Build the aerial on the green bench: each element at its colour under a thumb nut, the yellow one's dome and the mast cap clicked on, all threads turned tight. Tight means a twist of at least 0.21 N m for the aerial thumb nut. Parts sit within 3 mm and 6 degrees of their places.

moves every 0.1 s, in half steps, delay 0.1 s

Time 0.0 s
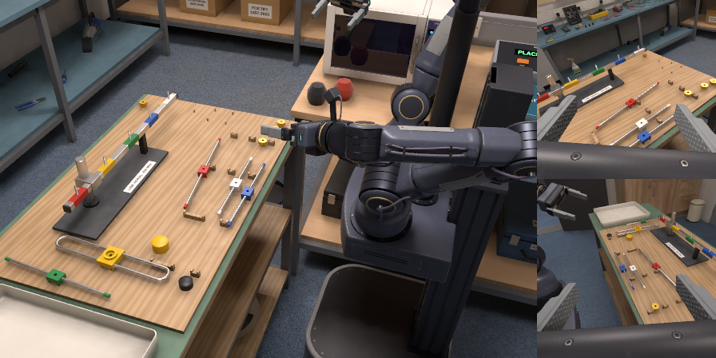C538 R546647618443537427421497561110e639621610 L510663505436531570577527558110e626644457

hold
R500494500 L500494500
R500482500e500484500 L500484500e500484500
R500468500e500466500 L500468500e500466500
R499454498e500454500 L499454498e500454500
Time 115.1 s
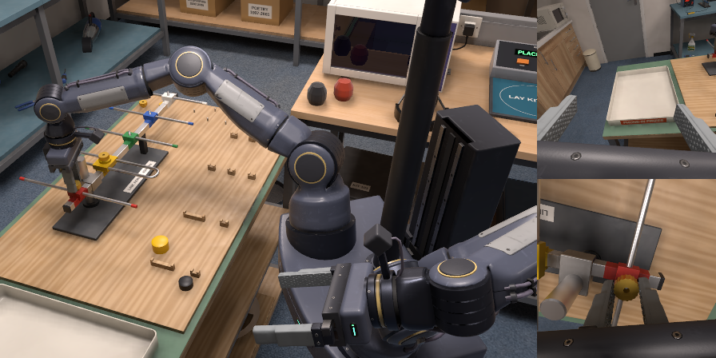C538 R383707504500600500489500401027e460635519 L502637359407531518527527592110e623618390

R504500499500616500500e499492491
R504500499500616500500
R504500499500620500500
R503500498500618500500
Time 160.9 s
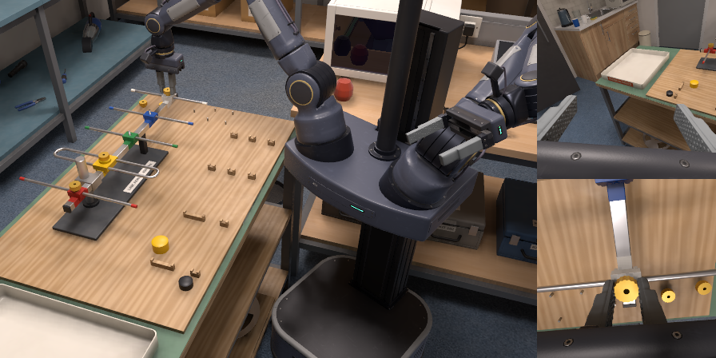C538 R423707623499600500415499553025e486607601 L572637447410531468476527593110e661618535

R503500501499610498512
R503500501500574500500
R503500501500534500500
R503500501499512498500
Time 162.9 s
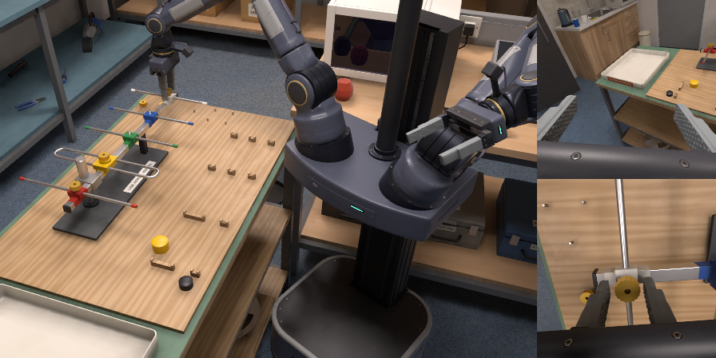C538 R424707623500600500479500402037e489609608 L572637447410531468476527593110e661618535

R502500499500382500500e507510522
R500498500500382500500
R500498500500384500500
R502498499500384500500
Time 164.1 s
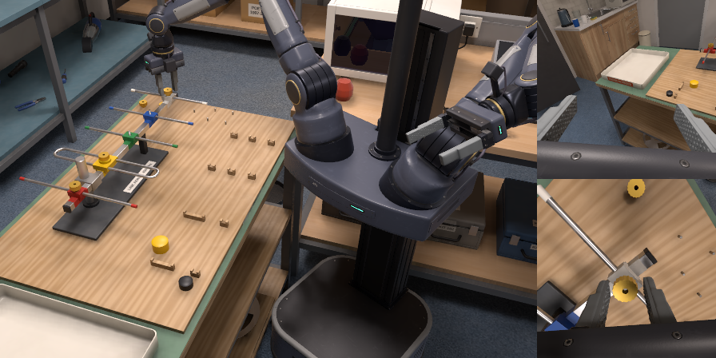C538 R424707623500600500568500574037e494616622 L572637447410531468476527593110e661618535

R501498497500458500500
R501498497500484500500
hold
R503498501
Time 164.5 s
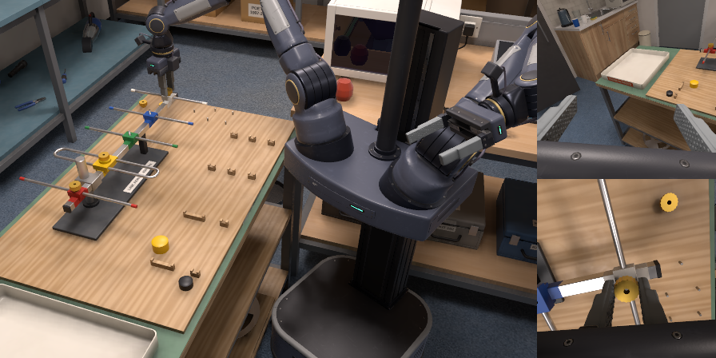C538 R423707623500600500544500590025e495617623 L572637447410531468476527593110e661618535

hold
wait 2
R503498501500548500500
R503498501500594500500
R503498501500618500500e495484477
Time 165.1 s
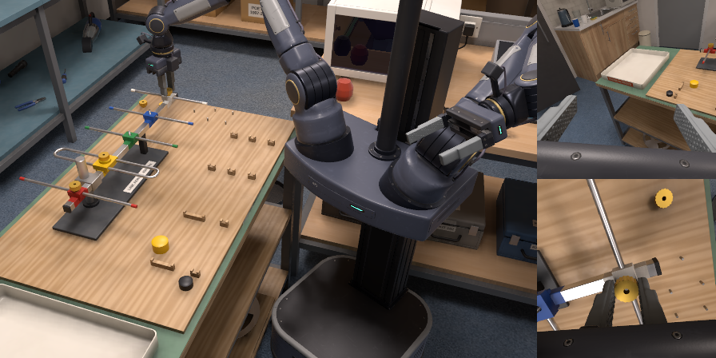C538 R423707623500600500561500579025e494616622 L572637447410531468476527593110e661618535

R503498501500618500500
R503498501500618500500
R503498501500618500500
R502498499500618500500e492490481
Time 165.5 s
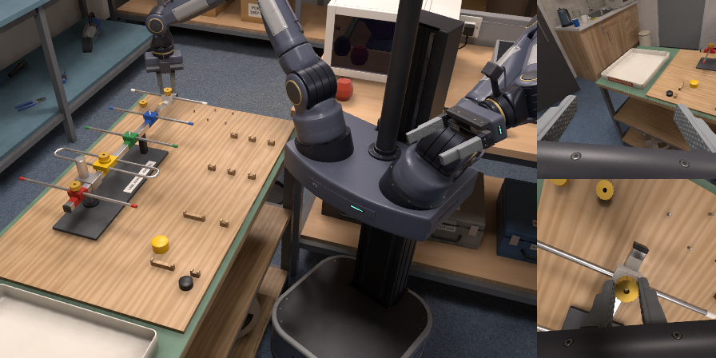C538 R423707623500600500600500510025e493613617 L572637447410531468476527593110e661618535

R502498499502620499500
R502498499502618499500
R502498499502618499500
R503498501502618499500e493492485
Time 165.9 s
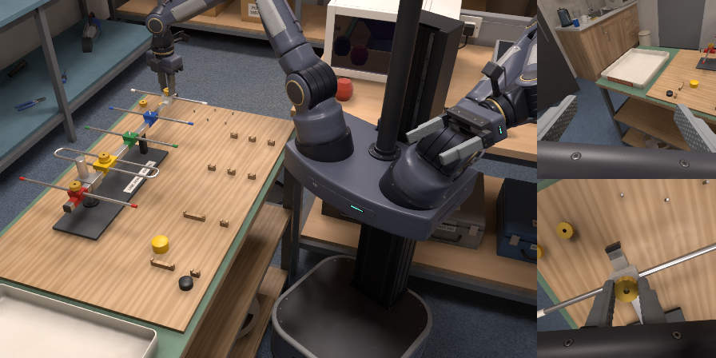C538 R423707623500600500566500425025e491610612 L572637447410531468476527593110e661618535

R503498501500616500500
R503498501500616500500
R500498500502614499500
R500498500502618499500
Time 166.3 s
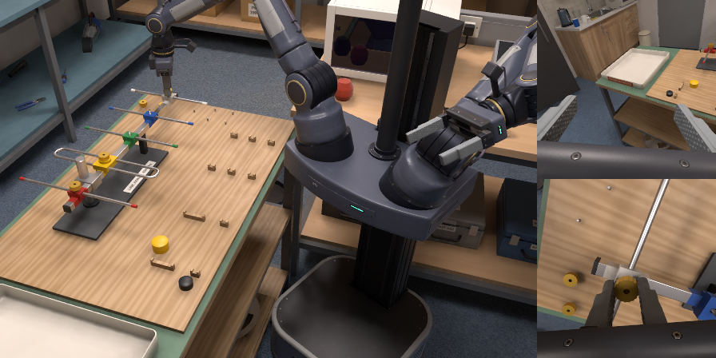C538 R423707623500600500500500400025e490609610 L572637447410531468476527593110e661618535

R500498500500618500500
R501500502500616500500e495498489
R501500502500618500500
R501500502500616500500
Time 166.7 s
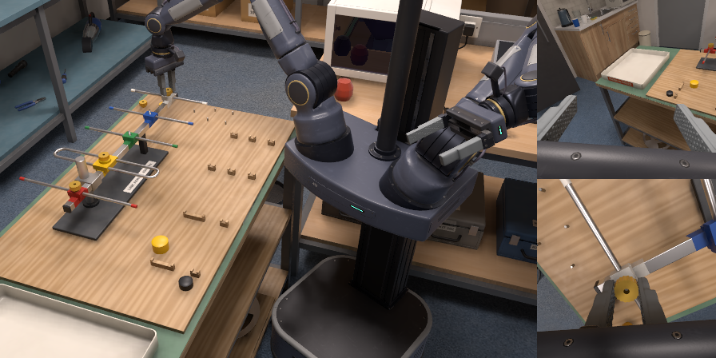C538 R423707623500600500419500441025e488608605 L572637447410531468476527593110e661618535

R501500502500616500500
R501500502500618500500
R501500502500618500500e495498489
R503500501500618500500
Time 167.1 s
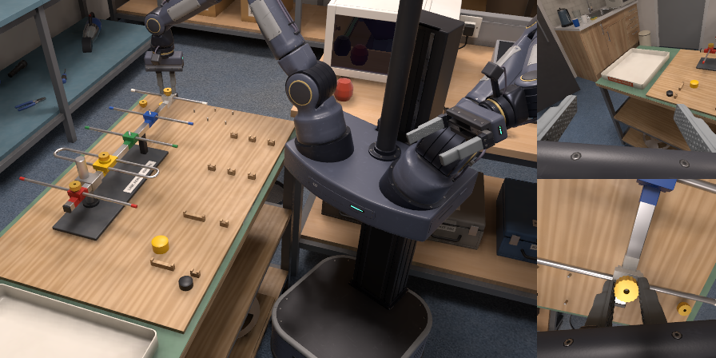C538 R423707623500600500400500509025e487607603 L572637447410531468476527593110e661618535

R503500501500616500500
R503500501500618500500
R503500501502612499500
R503500501502576499500
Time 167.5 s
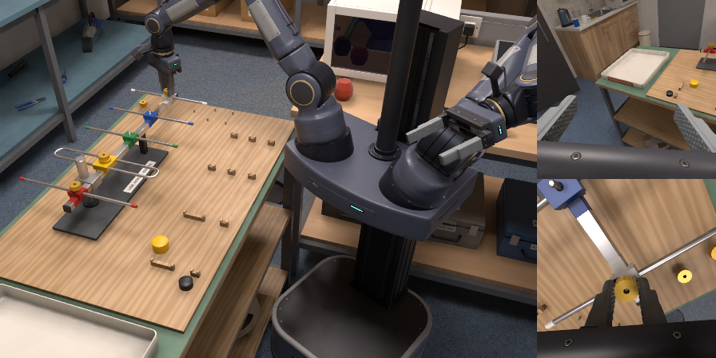C538 R423707623499600500438500578025e485607600 L572637447410531468476527593110e661618535

R502500499500532500500
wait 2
R500498500500502500514
hold
R500496500
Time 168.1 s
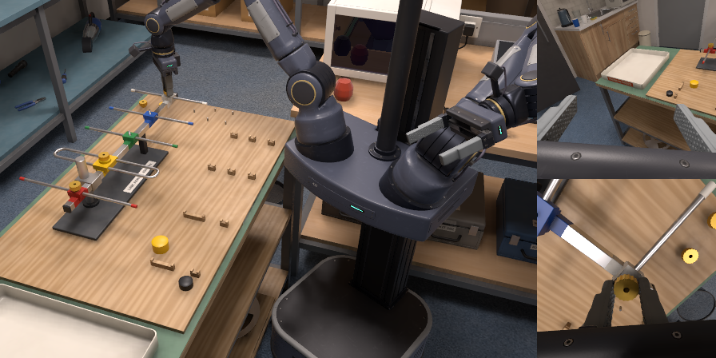C538 R424707623500600500457500590027e485607598 L572637447410531468476527593110e661618535

hold
hold
hold
hold
hold
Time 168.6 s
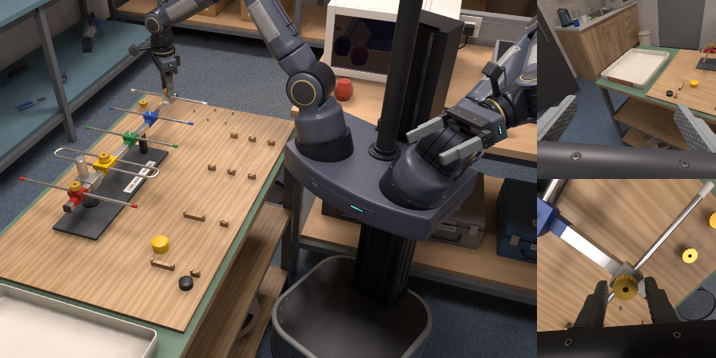C538 R423707623500600500457500591041e485607598 L572637447410531468476527593110e661618535

R500478500
R495454503499504503500
R484434515495510510500
R472432527492514517507e521490510
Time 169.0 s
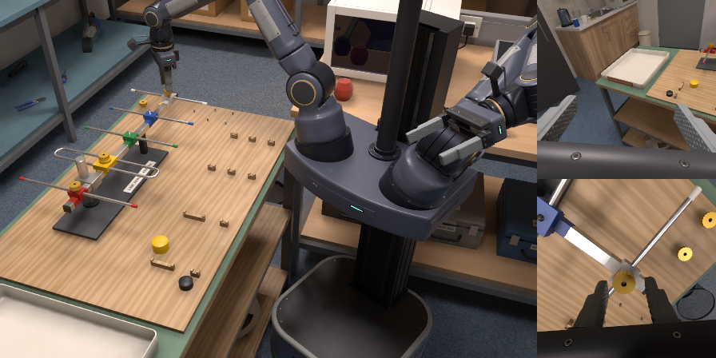C538 R423701624499600500459500591041e486605598 L572637447410531468476527593110e661618535

R460456541491520523500
R455490544492522524500
R451518546491524527500
R450530547492524529500
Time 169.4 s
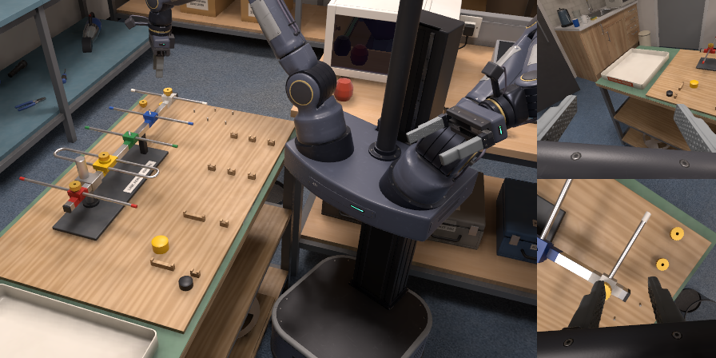C538 R414695632482598495472500596048e488605600 L572637447410531468476527593110e661618535

R452540548494522528500
R454548547497522528500
R454562547497522528500
R454574547498524530500
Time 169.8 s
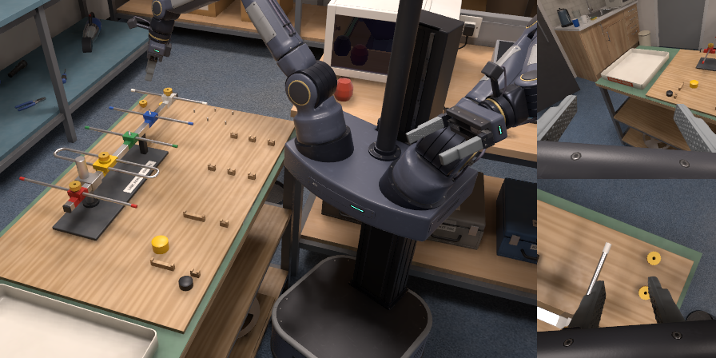C538 R404704642463593495488500599048e484611606 L572637447410531468476527593110e661618535

R457582544499522527500
R463586538501518523500e486562552
R471576528502514518500
R480560520502512513500
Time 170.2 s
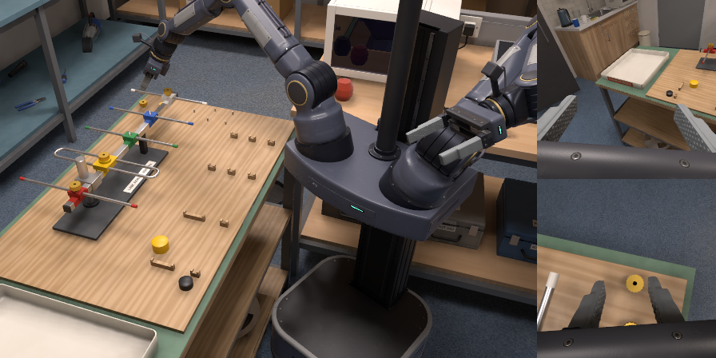C538 R395723652446584502504500600048e480626618 L572637447410531468476527593110e661618535

R489536509501506509500
hold
hold
hold
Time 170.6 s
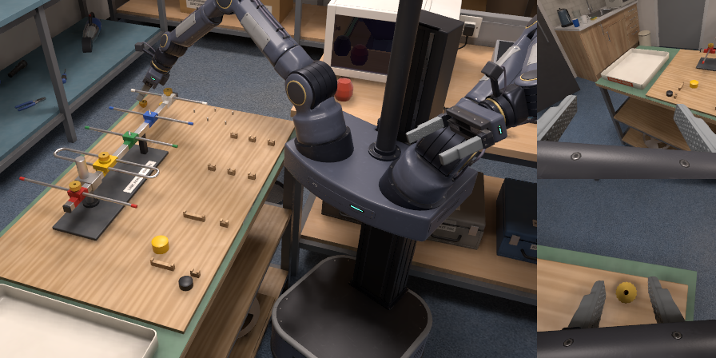C538 R393727654443582504506500600048e479629621 L572637447410531468476527593110e661618535

hold
hold
R501498497
hold
R501498497
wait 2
R496512498
R493526497
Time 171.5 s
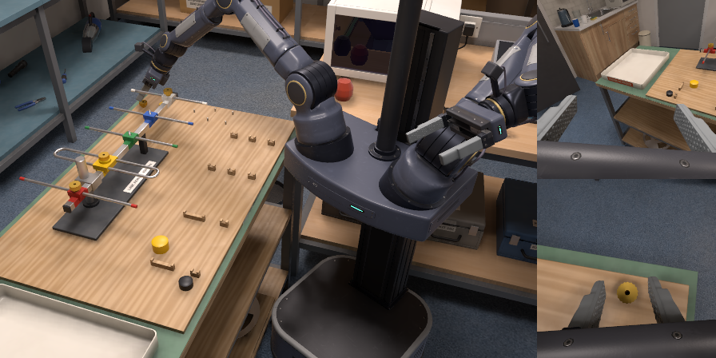C538 R393727653443582504506500600048e479629621 L572637447410531468476527593110e661618535

R493532497
R497526499500500500460
R500516500500500500460
R502508499500500500460
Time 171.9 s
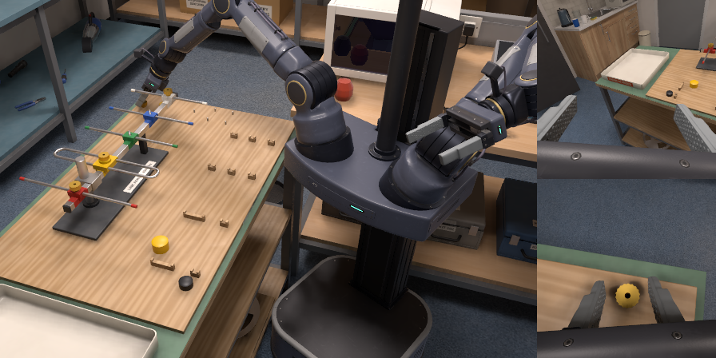C538 R392734653443582503506500600048e477634622 L572637447410531468476527593110e661618535

hold
R501498497501500502468
hold
R502496499500500500500
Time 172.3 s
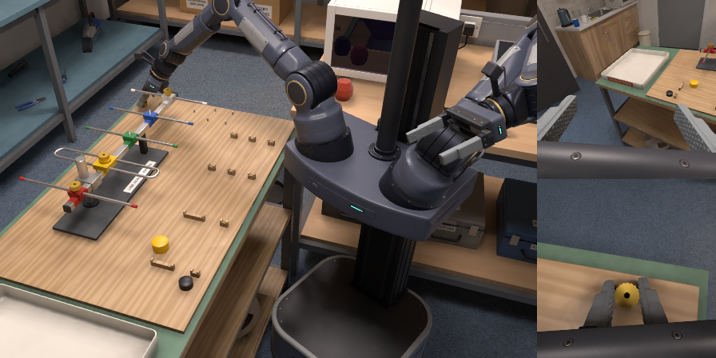C538 R392735653443582504506500600026e477635623 L572637447410531468476527593110e661618535

hold
hold
R501498497
hold
hold
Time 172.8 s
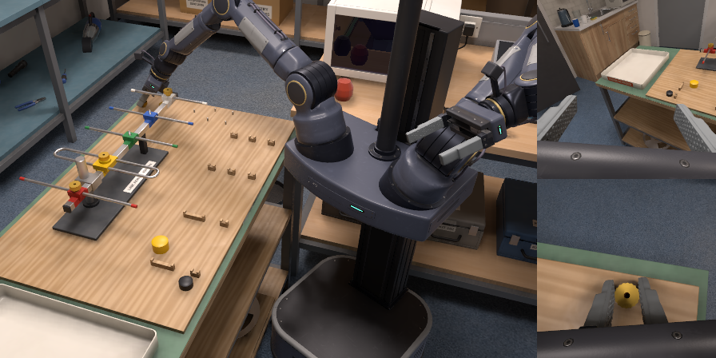C538 R392735653443582503506500600026e477635622 L572637447410531468476527593110e661618535

R501474497
R501446494
R505422485500496500500
R508412476500492500500
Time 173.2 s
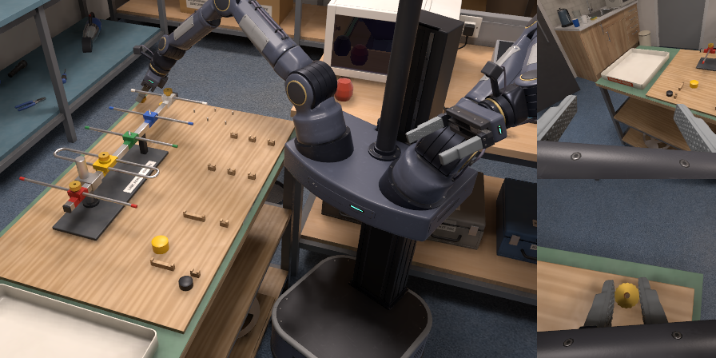C538 R392728652443582503506500600026e478631621 L572637447410531468476527593110e661618535

R509404463500490500500
R511402450500486500500
R515406435500482500500
R518416424500480500500e540440467
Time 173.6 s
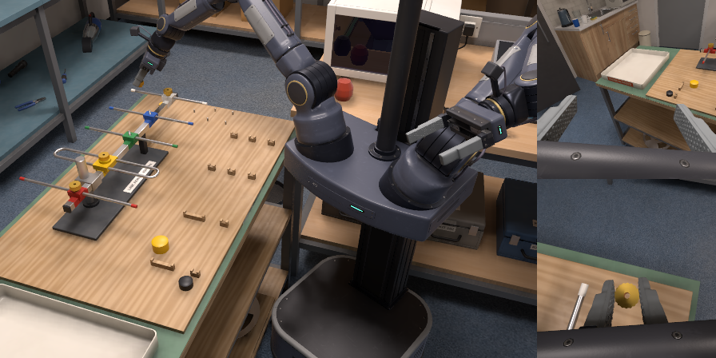C538 R394709644442582499498500600026e483618614 L572637447410531468476527593110e661618535

R522434412500476500500
R523450399500472500500
R525470391499470498500
R525482384499468498500
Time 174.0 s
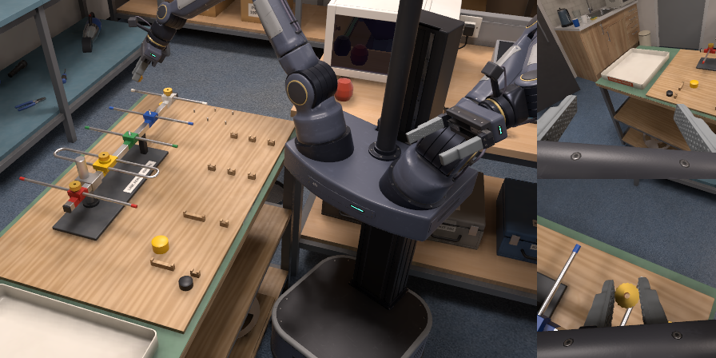C538 R399696622444582487477500597026e492605605 L572637447410531468476527593110e661618535

R527494387500468500500
R526500385498468501500
R527504387500468500500
R529504383500468500500
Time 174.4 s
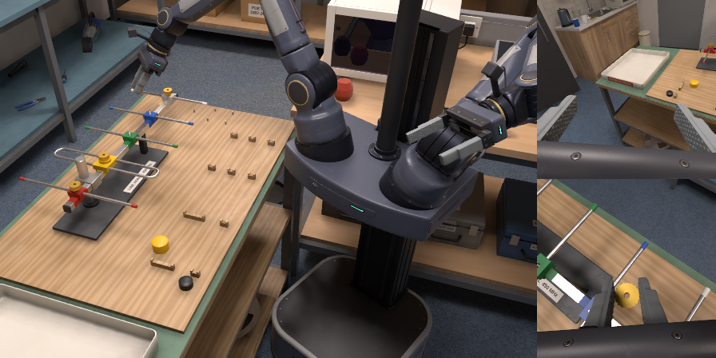C538 R403695602448582476459500591026e495601601 L572637447410531468476527593110e661618535

R529506383500468500500
R527508392499470498500
R523508407499474498500
R519506423500478500500
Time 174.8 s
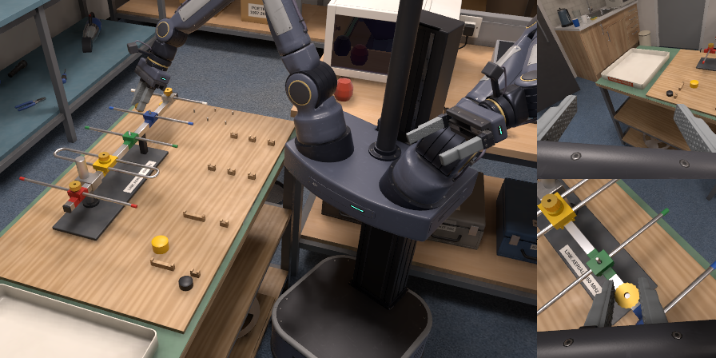C538 R409697577455582465438500579026e496599597 L572637447410531468476527593110e661618535

R512502456e501502504
Re502502506
hold
hold
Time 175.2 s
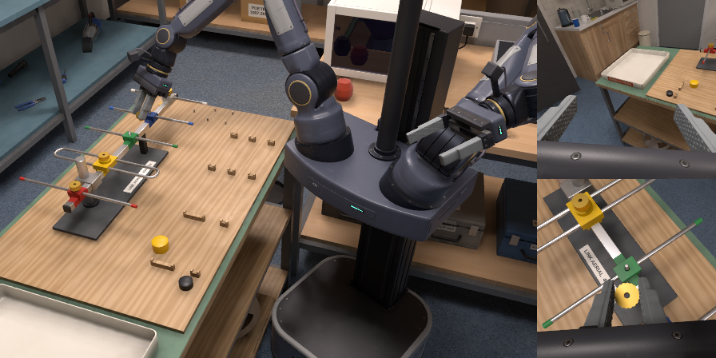C538 R411698572457582462434500575026e496600598 L572637447410531468476527593110e661618535

hold
hold
hold
R501500502
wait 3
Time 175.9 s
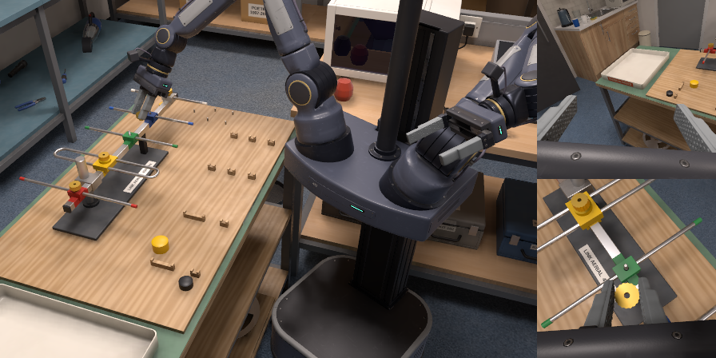C538 R410698572457582462434500575026e496600598 L572637447410531468476527593110e661618535

R491500489
R481500481
R475502476
R476502478
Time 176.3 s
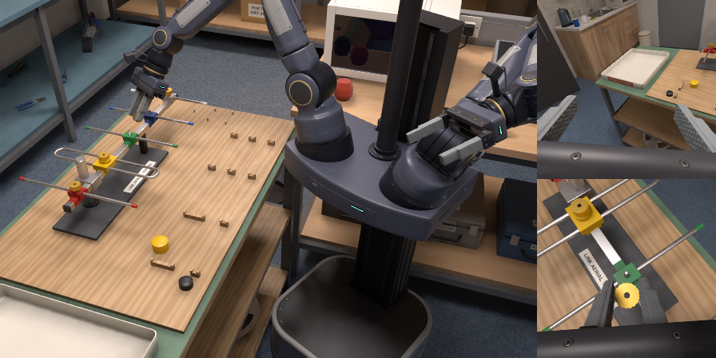C538 R407698569457582462434500575026e493601598 L572637447410531468476527593110e661618535

R479504478
R482506483
R485508488
R492510491498500501500
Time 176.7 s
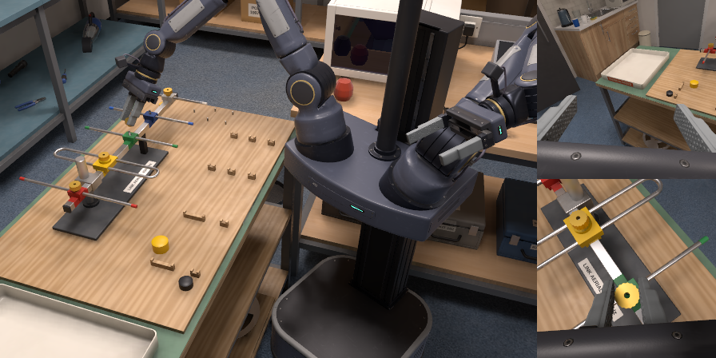C538 R403699566457582462434500575026e490603597 L572637447410531468476527593110e661618535

R496512493
R501510497
R502508499
R502508499
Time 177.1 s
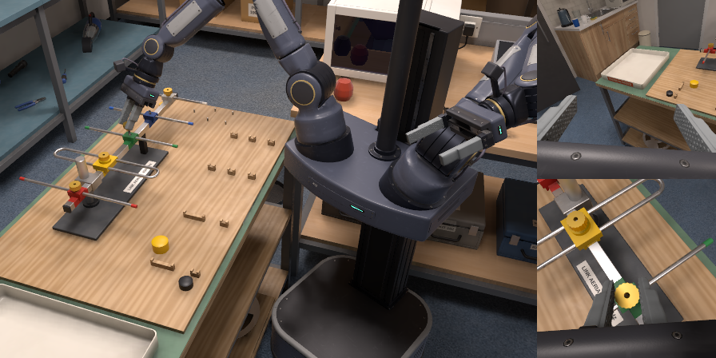C538 R402702565457582462434500575026e487604598 L572637447410531468476527593110e661618535

R502510499
R502510499
R502512499
R502512499
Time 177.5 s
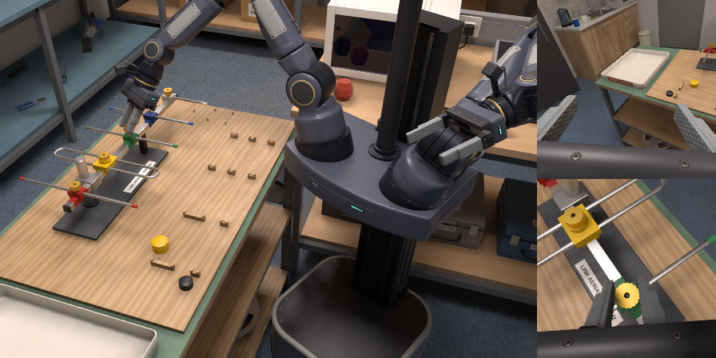C538 R402704564457582462434500575026e486605599 L572637447410531468476527593110e661618535

R500508500
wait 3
R502500499500500500515
hold
R502498499
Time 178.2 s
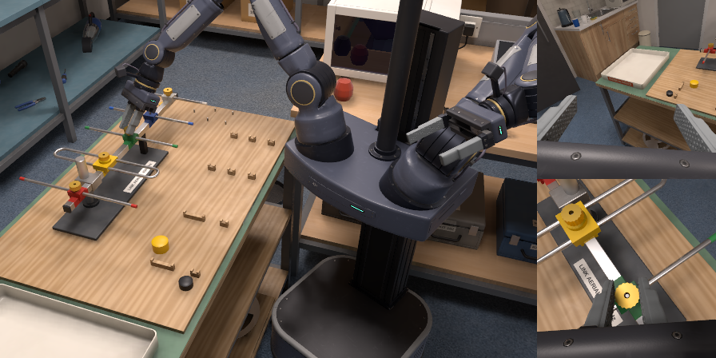C538 R402705564456581462434500575026e486606599 L572637447410531468476527593110e661618535

hold
hold
hold
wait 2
R502500499506498494500
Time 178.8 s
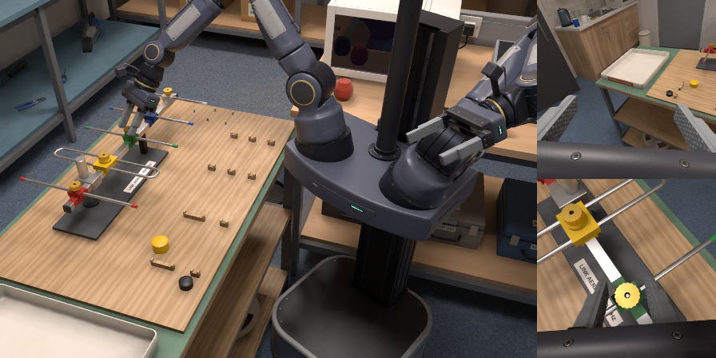C538 R402705564457582462434500575041e486606599 L572637447410531468476527593110e661618535

R503500501510500489500
R503498501515500483500
R504498502519500478500
R504498502522500476500
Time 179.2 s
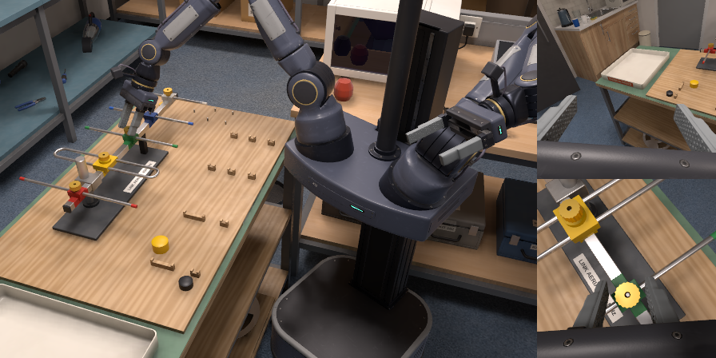C538 R403706565463587467434501575041e484605595 L572637447410531468476527593110e661618535

R505500504523500473500
R506502506523500473500
R504502507526500474500
R505502504524500475500
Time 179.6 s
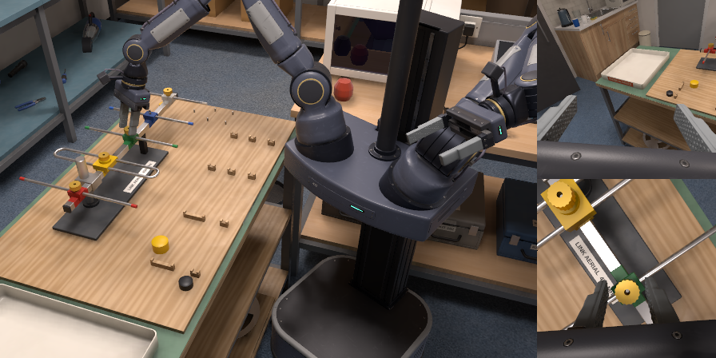C538 R403706565480596481434501575041e480606588 L572637447410531468476527593110e661618535

R505500504522500476500
R505500504519500481500
R504500502513494487500
R503500501507454493500e487514506
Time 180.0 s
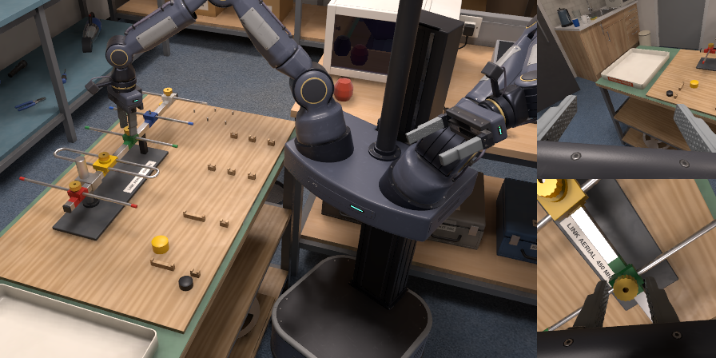C538 R404706566496600497434500575041e474610581 L572637447410531468476527593110e661618535

R502498499503412498500
R503500501500388500500
R503498501500384500500
R503498501500382500500
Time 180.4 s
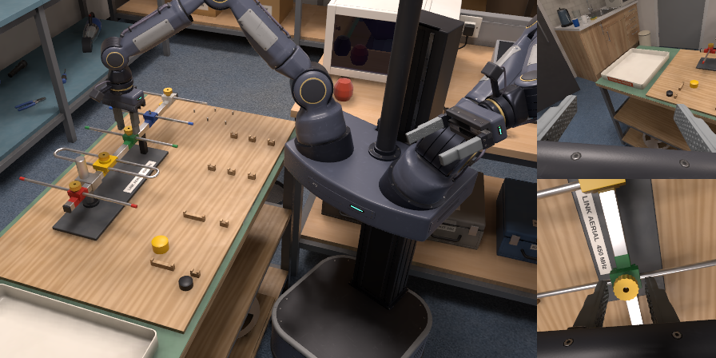C538 R404706566500600500406500534041e472612583 L572637447410531468476527593110e661618535

R500498500500386500500e496510524
R500500500500384500500
R500500500500384500500
R502498499500382500500
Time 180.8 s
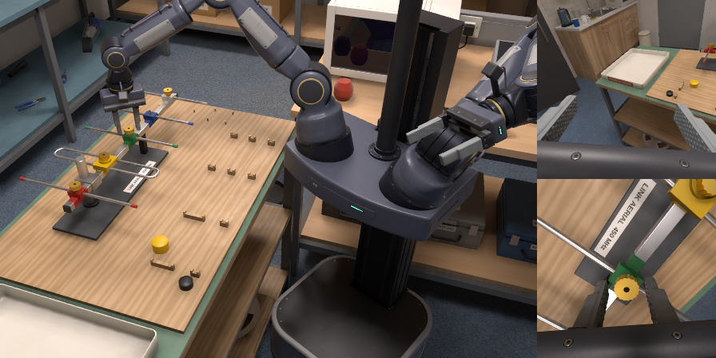C538 R404706566500600500412500453041e471614588 L572637447410531468476527593110e661618535

R503498501500384500500
R503498501500382500500
R502498499499382498500e496514524
R502498499499386498500
